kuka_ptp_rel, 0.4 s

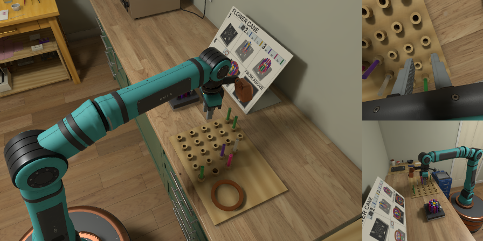R joints -21 8 82 0 90 21, 696 241 129, 0 1 -100, 0 100 1, 28. Camera 444 -363 861, 15 62 -77, 97 -24 0

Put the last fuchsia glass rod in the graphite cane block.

PTP_REL {A1 7.71, A2 -0.84, A3 1.08, A4 0.01, A5 -0.24, A6 -7.71}
